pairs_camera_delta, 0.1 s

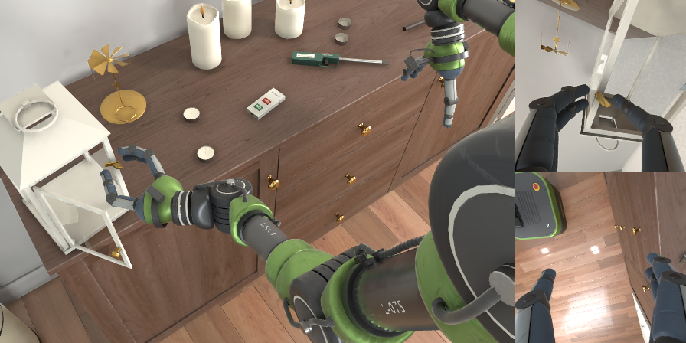R 367 -161 1089, -1 57 82, -37 -76 53, 126, tips 0 -75 146, 12 74 147, -12 74 147. L -255 -10 932, -76 -54 36, -64 73 -25, 32, tips 0 26 146, 12 -24 147, -12 -24 147. Camera 925, 1 -57 -82

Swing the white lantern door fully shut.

R: position x=+0 y=+0 z=+0 rotation rx=+0.1 ry=+0.0 rz=+0.0 | L: position x=+1 y=-15 z=-12 rotation rx=+5.3 ry=+4.0 rz=-2.7 grip=+1 thumb thumb_x=+0 thumb_y=-1 thumb_z=+0 index index_x=+0 index_y=+0 index_z=+0 middle middle_x=+0 middle_y=+0 middle_z=+0
